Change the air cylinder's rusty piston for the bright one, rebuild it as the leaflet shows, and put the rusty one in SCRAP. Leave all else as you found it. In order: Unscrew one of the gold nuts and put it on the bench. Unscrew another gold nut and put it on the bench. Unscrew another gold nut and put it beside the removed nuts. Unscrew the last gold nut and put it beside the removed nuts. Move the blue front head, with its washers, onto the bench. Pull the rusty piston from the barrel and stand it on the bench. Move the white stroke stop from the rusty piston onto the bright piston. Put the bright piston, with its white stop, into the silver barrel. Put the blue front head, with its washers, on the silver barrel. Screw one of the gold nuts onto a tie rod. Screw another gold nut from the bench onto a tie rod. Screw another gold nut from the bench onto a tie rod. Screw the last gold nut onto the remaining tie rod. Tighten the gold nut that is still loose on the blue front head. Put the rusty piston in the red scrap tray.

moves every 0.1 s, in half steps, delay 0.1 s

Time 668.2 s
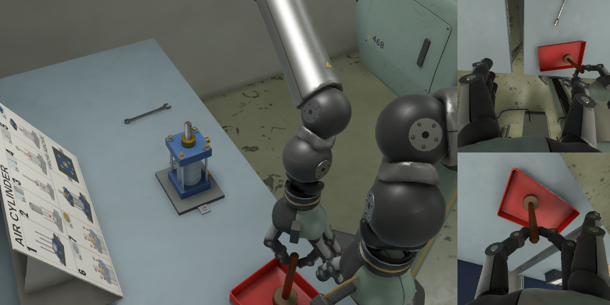C547 R535708383502599485597495475010t500485644i523588641m500513646r477585642e521613464 L548666333500600501452500588126t500576645i523426647m500426647r477426647e618584357

R501504504
R501504504
R501504504
R502504502
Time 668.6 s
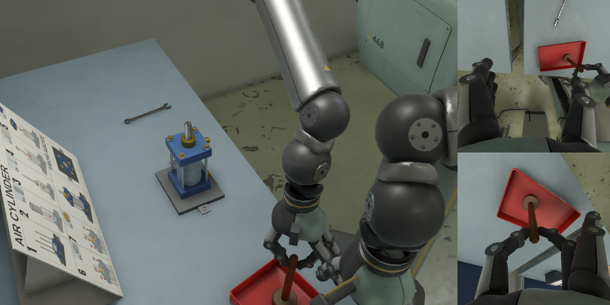C547 R535710383502599485597495475010t500485644i523588641m500513646r477585642e520614464 L548666333500600501452500588126t500576645i523426647m500426647r477426647e618584357

R502504502
R501504504
R501496504
hold
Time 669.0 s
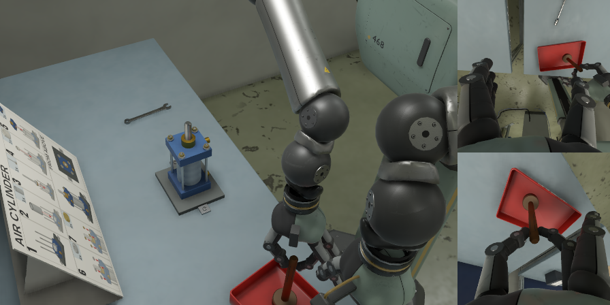C547 R535711383501599485597495475009t500485644i523588641m500513645r477585642e520614464 L548666333500600500452500588126t500576645i523426647m500426647r477426647e618584357

hold
hold
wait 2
R501498504t500508497i500501500m500488496
Rt500501500m500499500
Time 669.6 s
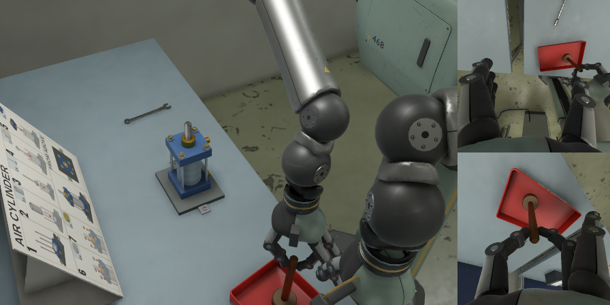C547 R535711383501599485597495475010t500485644i523588641m500513646r477585642e520614464 L548666333500600501452500588126t500576645i523426647m500426647r477426647e618584357

Rt500499500m500501500
Ri500500501
Rt500499499i500499501m500500499
Ri500499501m500501499
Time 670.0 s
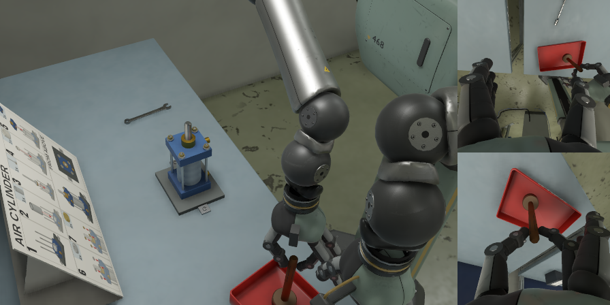C547 R535711383501599485597495475013t500483645i523589640m500515646r477585642e520614464 L548666333500600501452500588126t500576645i523426647m500426647r477426647e618584357

Rt500495500i500501500m500505500r500501499
Rt500490500i500507495m500509500r500509494
Rt500487500m500512501r500510493
Rt500487501i500509494m500512501r500511492
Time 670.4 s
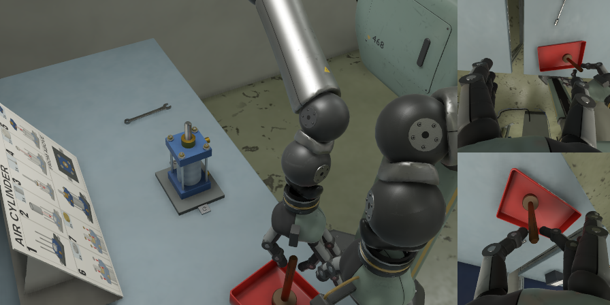C547 R535711383502599485597495475022t500479644i523589640m500519646r477587641e520614464 L548666333500600501452500588126t500576645i523426647m500426647r477426647e618584357

Rt500488501i500508494m500512501r500510492
Rt500488500i500506495m500512500r500508494
Rt500488500i500504496m500512500
Rt500490500i500504497m500510500r500503498
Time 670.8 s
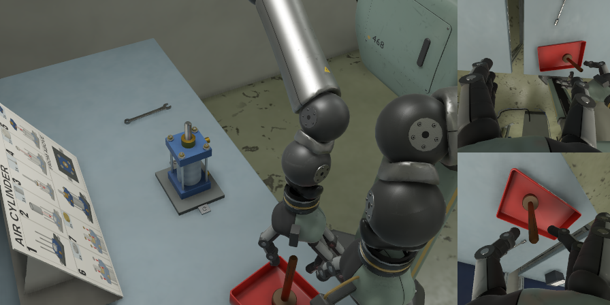C547 R535711383502599485597495475050t500465645i523599633m500533647r477600632e520614464 L548666333500600501452500588126t500576645i523426647m500426647r477426647e618584357

Rm500506500
hold
Rr500501499
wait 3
R502490502
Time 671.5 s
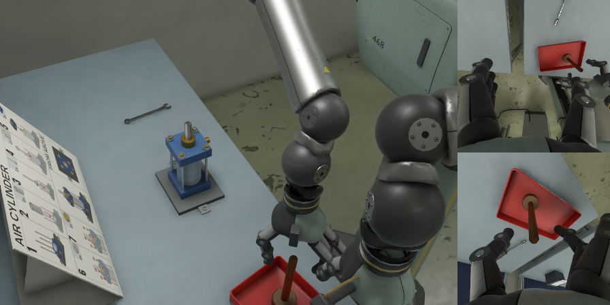C547 R535711383502599485597495475069t500456645i523602630m500543647r477601631e520614464 L548666333500600501452500588126t500576645i523426647m500426647r477426647e618584357

R501476504
R501460504
R501446504
R506442511
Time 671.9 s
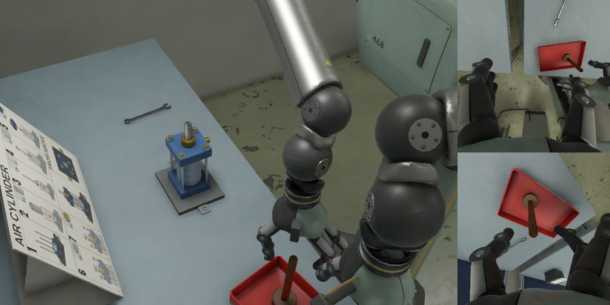C547 R535706383502599485597495475069t500456645i523602630m500543647r477601631e520612465 L548666333500600501452500588126t500576645i523426647m500426647r477426647e618584357

R513446517
R519454528
R529462539
R537464548
